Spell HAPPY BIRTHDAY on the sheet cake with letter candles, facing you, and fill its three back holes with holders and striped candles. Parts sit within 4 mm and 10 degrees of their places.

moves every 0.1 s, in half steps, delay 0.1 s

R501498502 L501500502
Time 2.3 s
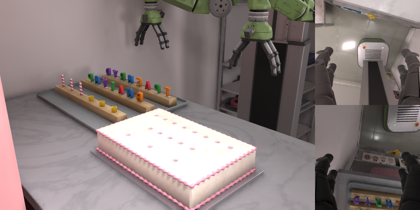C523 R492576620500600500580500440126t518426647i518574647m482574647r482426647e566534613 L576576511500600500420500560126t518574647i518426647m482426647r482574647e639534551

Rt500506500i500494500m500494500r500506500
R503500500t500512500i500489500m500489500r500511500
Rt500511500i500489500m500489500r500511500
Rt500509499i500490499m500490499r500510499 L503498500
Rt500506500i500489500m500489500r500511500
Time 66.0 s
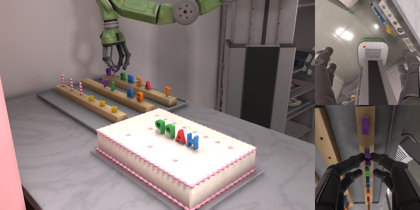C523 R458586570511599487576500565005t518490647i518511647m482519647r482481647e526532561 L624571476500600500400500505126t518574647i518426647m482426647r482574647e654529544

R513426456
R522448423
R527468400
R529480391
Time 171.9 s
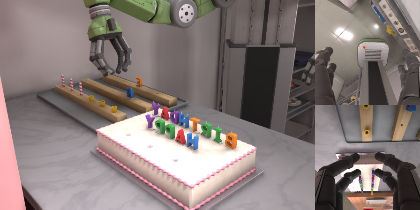C523 R467570479522594474576500565028t518478646i518522647m482522647r482478647e516536531 L624579476500600500400500505126t518574647i518426647m482426647r482574647e654537545

R503544503e500546500 L503546503e500546500
R503542503e500546500 L503544503e500546500
R503544503e500548500 L501546502e499546498
R501544502e500548500 L501546502e499546498
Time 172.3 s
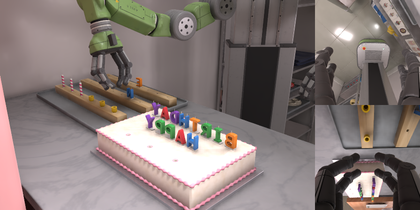C523 R467581479522594474576500565028t518478646i518522647m482522647r482478647e516546532 L624590476500600500400500505126t518574647i518426647m482426647r482574647e654547545

R501544502e500546500 L501546502e500546500
R501538502e500540500 L503538500e499542498
R504526502e500532500 L503526500e499534496
Re498518501 Le500518497
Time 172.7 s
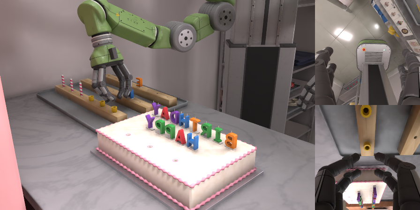C523 R467589479522594474576500565028t518478646i518522647m482522647r482478647e516555531 L624598476500600500400500505126t518574647i518426647m482426647r482574647e654556544

hold
hold
hold
hold
R501512502
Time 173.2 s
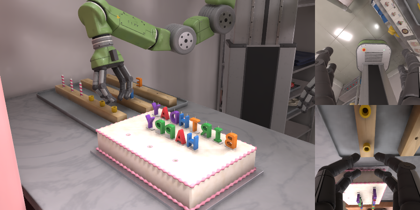C523 R467589479522594474576500565028t518478646i518522647m482522647r482478647e516555531 L624598476500600500400500505126t518574647i518426647m482426647r482574647e654556544

R501526502e504512502 L503500503
R501530502e504514502
R501526502498500501500e505514503
R501514502
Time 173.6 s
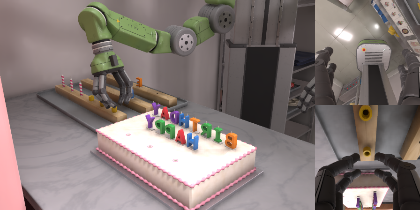C523 R467594479523594474576500565028t518478646i518522647m482522647r482478647e517558532 L624598476500600500400500505126t518574647i518426647m482426647r482574647e654556544

hold
hold
Rt500508500i500491500
Rt500509500
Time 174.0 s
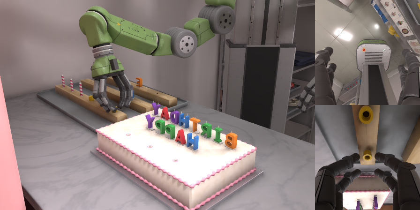C523 R467596479522594474576500565027t518479646i518522647m482522647r482478647e517558532 L624598476500600500400500505126t518574647i518426647m482426647r482574647e654556544

hold
hold
Rt500504500i500494498
Rt500505499i500492497
Rt500507499i500490496
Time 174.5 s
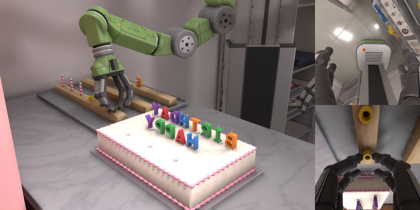C523 R467596479522594474576500565014t518486647i518515648m482522647r482478647e517558532 L624598476500600500400500505126t518574647i518426647m482426647r482574647e654556544

Rt500507498i500489495
Rt500508497i500487495
Rt500509496i500486495
hold
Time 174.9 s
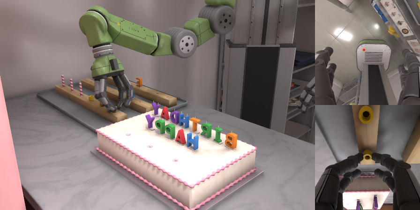C523 R467596479522594474576500565012t518486648i518515647m482522647r482478647e517558532 L624598476500600500400500505126t518574647i518426647m482426647r482574647e654556544

hold
R503488503
R503478503
R501466502
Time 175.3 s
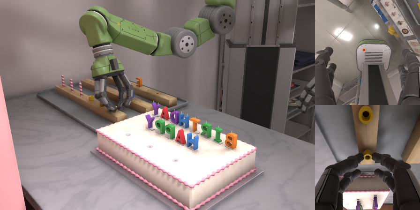C523 R467594479522594474576500565012t518487647i518515647m482522647r482478647e517557532 L624598476500600500400500505126t518574647i518426647m482426647r482574647e654556544

R501454502500502500500
R502430499500512500500
R504414492500524500500
R518422462500532500500
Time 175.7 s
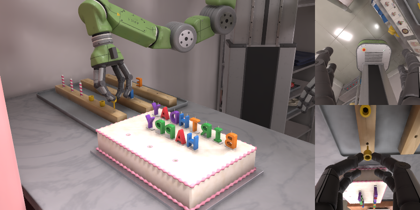C523 R466583479520594472580501560012t518487647i518515647m482522647r482478647e517549532 L624598476500600500400500505126t518574647i518426647m482426647r482574647e654556544

R534442431502536499500
R540462410502538499500
R542474400499538498500
R544480399497538500500
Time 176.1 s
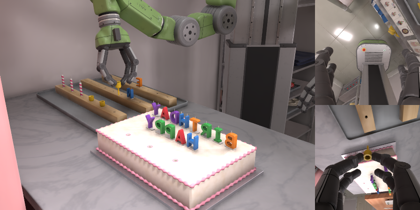C523 R473572463512594469593500537012t518487647i518515647m482522647r482478647e519550523 L624598476500600500400500505126t518574647i518426647m482426647r482574647e654556544

R545482401498538501500
R545486401498538501500
R545488401498540501500
R545492401497540500500
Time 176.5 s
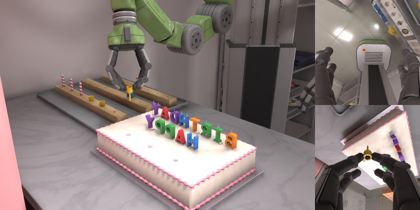C523 R482569441503594467600500510012t518487647i518515647m482522647r482478647e522553510 L624598476500600500400500505126t518574647i518426647m482426647r482574647e654556544

R547494399497540500500
R545496401498538501500
R545496401498538501500
R547498399498540501500
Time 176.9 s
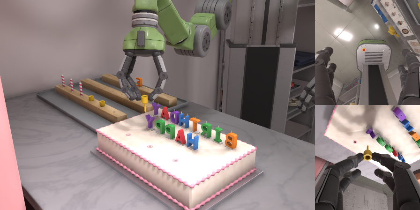C523 R491568419494594467598500481012t518487647i518515647m482522647r482478647e527549496 L624598476500600500400500505126t518574647i518426647m482426647r482574647e654556545

R546500402498540501500
R545506404497538500500
R541516412497536500500
R527534442497530503500
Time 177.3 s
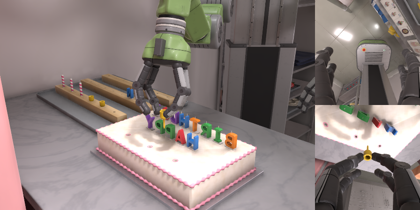C523 R501570398485594471589500454012t518487647i518515647m482522647r482478647e534538483 L624598476500600500400500505126t518574647i518426647m482426647r482574647e654556545

R513544471497522503500
R505534493
hold
hold
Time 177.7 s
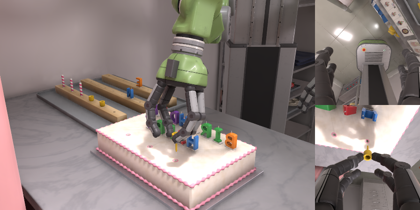C523 R504577392480594472582500442012t518487647i518515647m482522647r482478647e536537481 L624598476500600500400500505126t518574647i518426647m482426647r482574647e654556545

R500498503
hold
R501504502
R501508504500500503500
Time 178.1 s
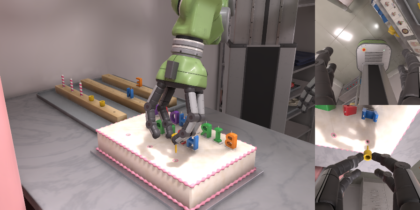C523 R503577392480594472582500443012t518487647i518515647m482522647r482478647e536537482 L624598476500600500400500505126t518574647i518426647m482426647r482574647e654556545

R501510504
R503508503
R503510503
R503510503
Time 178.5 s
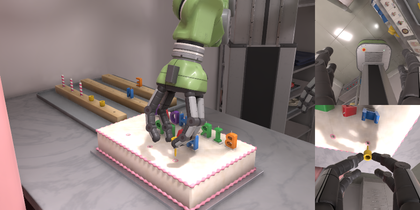C523 R503579392479594472582501443012t518487647i518515647m482522647r482478647e537539482 L624598476500600500400500505126t518574647i518426647m482426647r482574647e654556545

R501510504
R500510503
R501510502
R501508502
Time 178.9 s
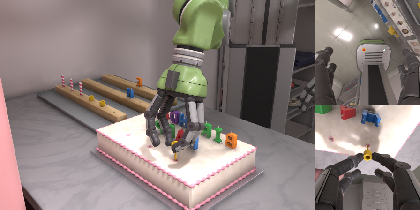C523 R503582392479594472582501443012t518487647i518515647m482522647r482478647e537539483 L624598476500600500400500505126t518574647i518426647m482426647r482574647e654556545

R503508503
R501508504
R503510503
R501510502
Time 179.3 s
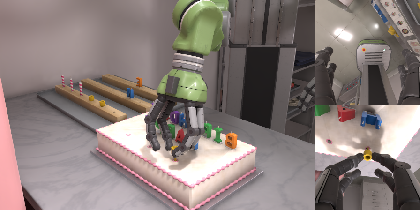C523 R503584392479594472582501443012t518487647i518515647m482522647r482478647e537540483 L624598476500600500400500505126t518574647i518426647m482426647r482574647e654556545

R501510502
R501508502
R503506503
hold
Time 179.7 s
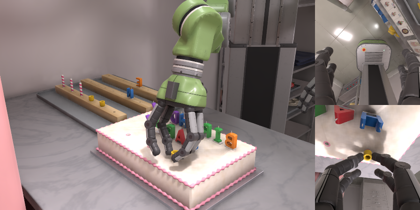C523 R503587392479594472582501443012t518487647i518515647m482522647r482478647e537541483 L624598476500600500400500505126t518574647i518426647m482426647r482574647e654556545

hold
hold
Rt500487499i500508500
R500498503t500490498
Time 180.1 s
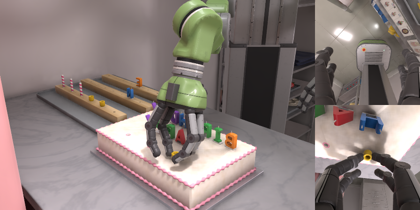C523 R503587392479594472582501443012t518486647i518515647m482522647r482478647e537541483 L624598476500600500400500505126t518574647i518426647m482426647r482574647e654556545

Rt500491497i500508500
Rt500495500
R503498503t500500501i500501500
Rt500502502i500499500
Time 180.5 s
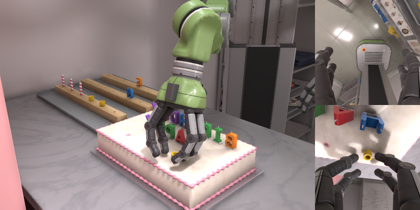C523 R503587392479594472582501443032t518475645i518522647m482522647r482478647e537541483 L624598476500600500400500505126t518574647i518426647m482426647r482574647e654556545

Rt500504501
hold
hold
hold
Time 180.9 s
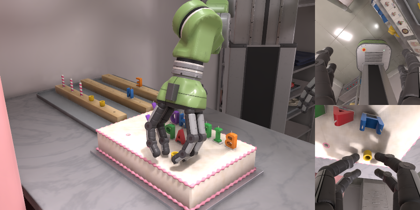C523 R503587392479594472582501443027t518479647i518521647m482522647r482478647e537541483 L624598476500600500400500505126t518574647i518426647m482426647r482574647e654556545

R501470502
R499444508500496500500
R485440535500484500500
R471458568501474502500
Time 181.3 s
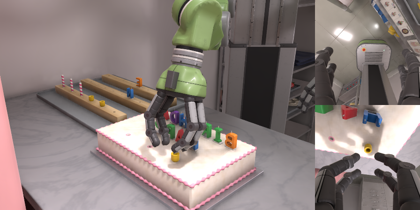C523 R502579395481594471585501447026t518479647i518521647m482522647r482478647e536541484 L624598476500600500400500505126t518574647i518426647m482426647r482574647e654556545

R459476588500468500500
R455492596502464499500
R454500598502464499500
R454500598503466500500
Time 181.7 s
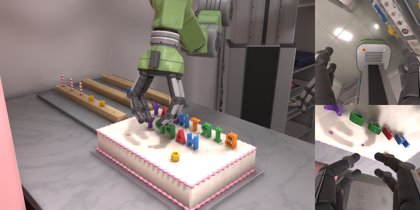C523 R493576414488593466595501469026t518479647i518521647m482522647r482478647e530553497 L624598476500600500400500505126t518574647i518426647m482426647r482574647e654556545

R455500599503466500500
R456500601502464499500
R455502599502464499500
R455502599502466499500
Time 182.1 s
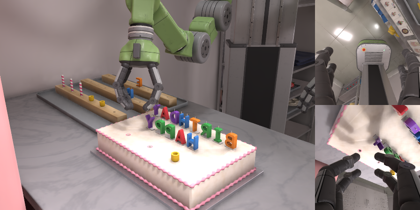C523 R483576434497593464600501494026t518479647i518521647m482522647r482478647e524558509 L624598476500600500400500505126t518574647i518426647m482426647r482574647e654556545

R455504599503466500500
R455504599503466500500
R455506599502466499500
R456508598502464499500
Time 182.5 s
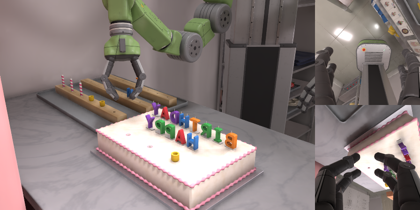C523 R473577454506594465598501519026t518479647i518521647m482522647r482478647e519559520 L624598476500600500400500505126t518574647i518426647m482426647r482574647e654556544

R458510600503464500500
R458508600503466500500
R456508598502468499500
R458510597502466499500
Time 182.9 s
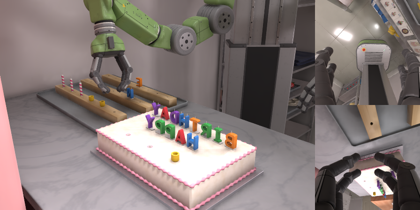C523 R464579475514594468590501543026t518479647i518521647m482522647r482478647e515553530 L624598476500600500400500505126t518574647i518426647m482426647r482574647e654556544

R461518591503466500500
R465528583501468502500
R476540556501476502500
R489544527501484502500
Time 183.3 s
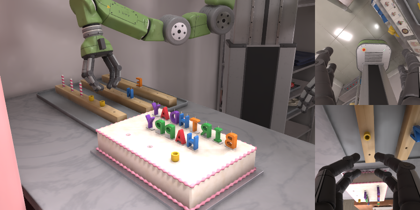C523 R456585492521594473579500562026t518479647i518521647m482522647r482478647e511548536 L624598476500600500400500505126t518574647i518426647m482426647r482574647e654556544

R499530508501490502500
hold
hold
hold
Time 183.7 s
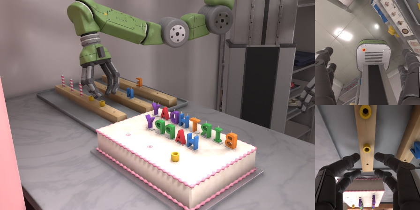C523 R456589492522594474576500565026t518479647i518521647m482522647r482478647e511550536 L624598476500600500400500505126t518574647i518426647m482426647r482574647e654556544

hold
hold
R501512502
R501524502e500510500
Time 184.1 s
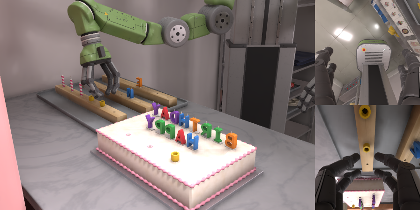C523 R456590492522594474576500565026t518479647i518521647m482522647r482478647e511551536 L624598476500600500400500505126t518574647i518426647m482426647r482574647e654556544

R501528502e504510502
R503524503
R504516502
hold
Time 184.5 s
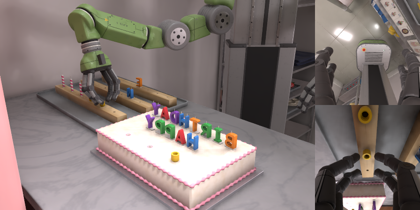C523 R456596493522594474576500565026t518479647i518521647m482522647r482478647e512553537 L624598476500600500400500505126t518574647i518426647m482426647r482574647e654556544

hold
hold
Rt500508500i500492500
hold
hold
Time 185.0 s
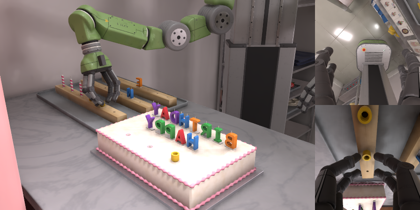C523 R456596492522594474576500565016t518485647i518516647m482522647r482478647e512553537 L624598476500600500400500505126t518574647i518426647m482426647r482574647e654556544

Rt500503500i500496499
Rt500504499i500494498
Rt500506499i500492498
Rt500507498i500490497
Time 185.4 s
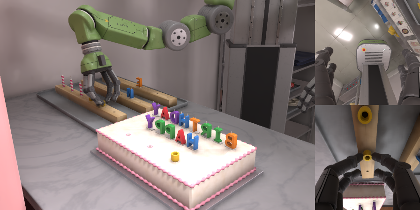C523 R456596492522594474576500565013t518486647i518515647m482522647r482478647e512553537 L624598476500600500400500505126t518574647i518426647m482426647r482574647e654556544

Rt500508497i500489496
Rt500509496i500488495
Rt500510495i500486494
hold
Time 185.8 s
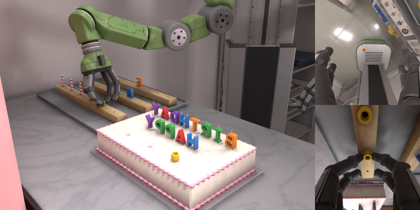C523 R456596492522594474576500565012t518487647i518514647m482522647r482478647e512553537 L624598476500600500400500505126t518574647i518426647m482426647r482574647e654556544

hold
R501488502
R501476502
R501464502
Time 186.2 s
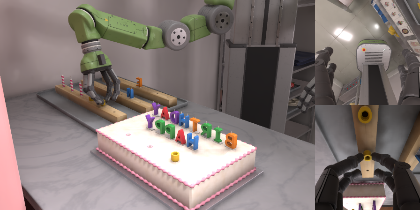C523 R456593492522594474576500565012t518487646i518514647m482522647r482478647e512552536 L624598476500600500400500505126t518574647i518426647m482426647r482574647e654556544

R503456503500502500500
R501438502500512500500
R503426497499524498500
R511428478499530498500
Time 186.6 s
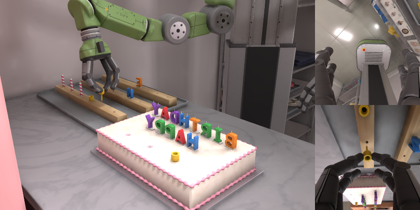C523 R455581492519594472582501558012t518487646i518514647m482522647r482478647e512546537 L624598476500600500400500505126t518574647i518426647m482426647r482574647e654556544

R520438455500534500500
R528456433502538499500
R532474422500538497500
R534482418499538498500
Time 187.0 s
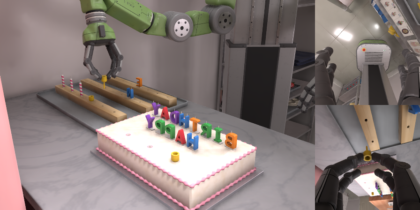C523 R460572479512594468594500534012t518487646i518514647m482522647r482478647e514546531 L624598476500600500400500505126t518574647i518426647m482426647r482574647e654556544

R535482420498536501500
R536486421498536501500
R536486421500538500500
R536488421499538498500
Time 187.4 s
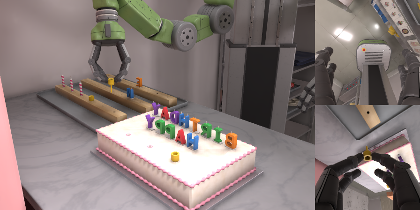C523 R467569461502594467600500507012t518487646i518514647m482522647r482478647e517552522 L624598476500600500400500505126t518574647i518426647m482426647r482574647e654556544

R535492420498538501500
R535494420498538501500
R536494421498538501500
R536496421497538500500
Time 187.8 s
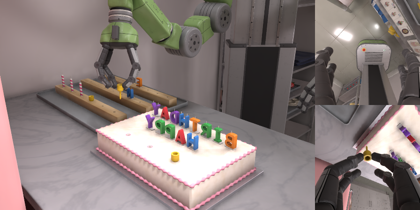C523 R474568444493594467598500479012t518487646i518514647m482522647r482478647e520554512 L624598476500600500400500505126t518574647i518426647m482426647r482574647e654556544

R536496421497538500500
R536496421500538500500
R537498423500538500500
R537498423498536501500
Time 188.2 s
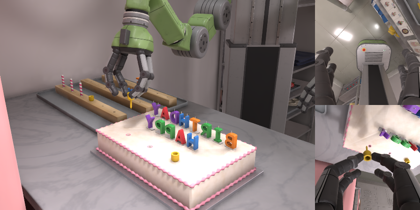C523 R482568426484594471588500453012t518487646i518514647m482522647r482478647e525551500 L624598476500600500400500505126t518574647i518426647m482426647r482574647e654556545

R536498424498536501500
R533508426498538501500
R531522433498536501500
R521536457497530500500
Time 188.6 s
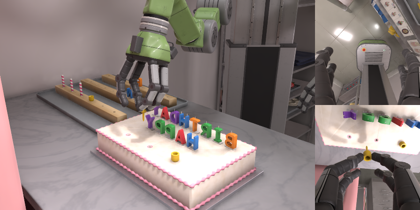C523 R488571410476594476572501431012t518487646i518514647m482522647r482478647e530545490 L624598476500600500400500505126t518574647i518426647m482426647r482574647e654556545

R510540481497520500500
R503528497498510501500
hold
hold
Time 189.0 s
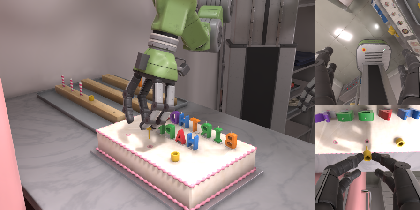C523 R490577408474594478565500424012t518487646i518514647m482522647r482478647e532546489 L624598476500600500400500505126t518574647i518426647m482426647r482574647e654556545

hold
R503500503
R501504504496500498500
R501508504493500495500
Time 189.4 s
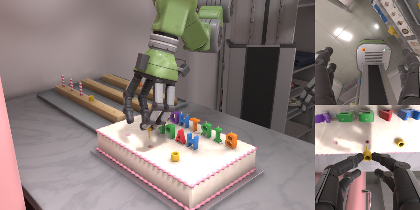C523 R490577408475594477566499425012t518487646i518514647m482522647r482478647e532547489 L624598476500600500400500505126t518574647i518426647m482426647r482574647e654556545

R501508507493500495500
R501508507495500497500
R501510504
R501510502
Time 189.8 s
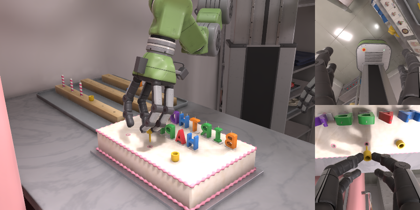C523 R490579408477594473565494425012t518487646i518514647m482522647r482478647e531549492 L624598476500600500400500505126t518574647i518426647m482426647r482574647e654556545

R503510500
R503510500
R503510503
R501508504
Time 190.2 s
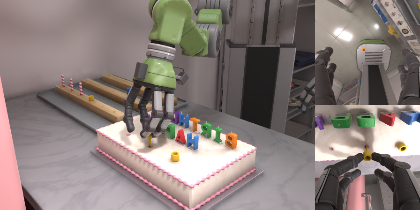C523 R490582408477594473566495425012t518487646i518514647m482522647r482478647e532550492 L624598476500600500400500505126t518574647i518426647m482426647r482574647e654556545

R500508503
R501508502
R501508502
R503510503t500501500i500498499
